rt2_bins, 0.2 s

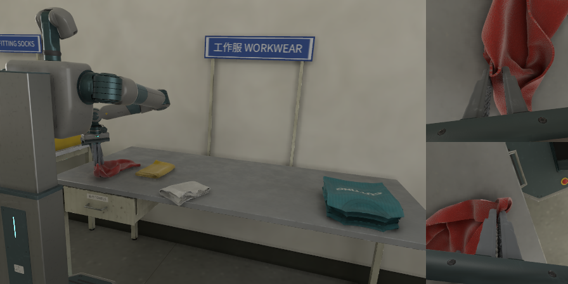R 327 24 897, 0 0 -100, -85 53 0, 4. L 449 101 858, 7 -20 -98, 32 -92 21, 19. Base. Camera -934 -965 1375, 94 26 -22, 28 -96 5

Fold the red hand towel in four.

0 128 128 128 128 128 128 255 127 129 132 128 128 128 217 128 128 128
